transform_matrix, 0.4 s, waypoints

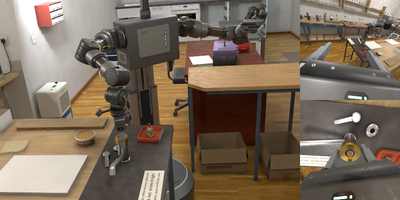R 600 -467 107, 0 0 -100, -94 33 0, 65. L 534 343 450, 44 -88 -17, -90 -44 -4, 110. Base. Camera 1802 -944 800, -82 43 -37, 49 87 -8
right matrix: -0.332 -0.943 -0.003 0.600 -0.943 0.332 0.004 -0.467 -0.003 0.004 -1.000 0.107; gripper: 0.065
left matrix: 0.040 -0.897 0.439 0.534 -0.166 -0.440 -0.883 0.343 0.985 -0.038 -0.166 0.450; gripper: 0.110
base: 0.000 0.000 0.000

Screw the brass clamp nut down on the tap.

right matrix: 0.543 -0.840 -0.004 0.600 -0.840 -0.543 0.002 -0.468 -0.004 0.002 -1.000 0.107
left matrix: 0.040 -0.897 0.439 0.534 -0.165 -0.440 -0.883 0.344 0.985 -0.037 -0.166 0.450
